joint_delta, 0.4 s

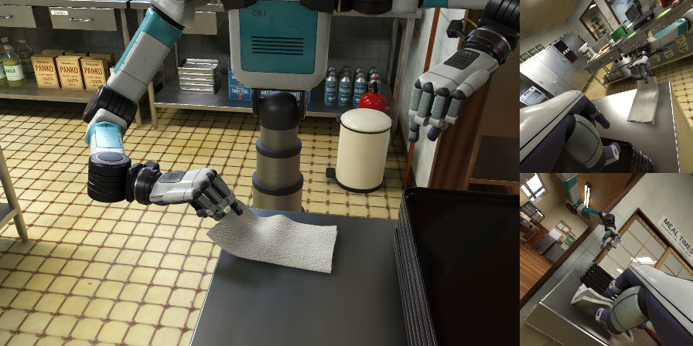R joints 25 33 -29 94 -64 61 101, 464 -34 840, 5 71 -70, 5 70 72, 0, tips 18 39 122, 22 58 122, 6 36 87, -9 31 78, -19 32 71. L joints 86 90 -78 125 106 -48 -19, 430 267 1002, 11 -13 -98, -64 75 -17, 11, tips 15 -26 122, 15 -69 123, 6 -37 87, -9 -32 78, -18 -32 70. Torso joints 359. Camera 1120 110 1321, -85 -12 -51, -14 99 0

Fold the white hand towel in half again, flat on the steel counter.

R624534381588323462743500t501504499i499493498m500499500r500500499l501500500 L500501500501500500500500t500501499m500501500r500500499l501500500
